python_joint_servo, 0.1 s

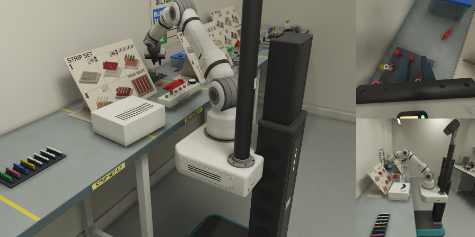R joints 26 48 75 -50 28 -108, 724 -419 936, 35 -58 -73, -86 -51 -1, 22. Torso joints 458. Base. Camera -444 1002 1463, 53 -73 -43, -82 -58 -2
arm.servo_j([0.460, 0.833, 1.312, -0.871, 0.494, -1.881])
arm.gripper.move(0.022)
torso.move(0.458)
base.move(0.000, 0.000, 0.000)

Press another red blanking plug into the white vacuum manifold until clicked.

arm.servo_j([0.452, 0.894, 1.214, -0.846, 0.525, -1.909])
